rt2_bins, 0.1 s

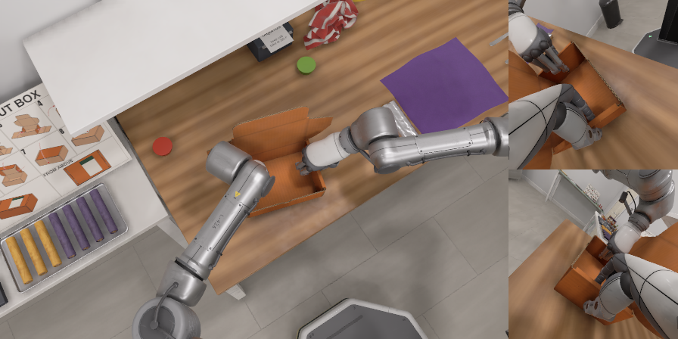R 616 -101 41, 13 11 -99, 26 96 14, 13, tips 15 32 134, 17 65 133, 6 57 75, -11 46 61. L 667 81 37, 18 36 -92, 22 89 39, 0, tips 17 -38 134, 18 -59 134, 7 -48 68, -11 -46 61. Base. Camera 362 193 1136, 29 -14 -95, -53 -85 -3

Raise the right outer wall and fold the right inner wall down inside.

0 128 128 128 128 128 128 254 128 128 128 128 128 128 128 128 128 128 128 128 128 128 128 128 128 128 255 128 128 128 128 128 128 128 128 128 128 128 128 128 128 128
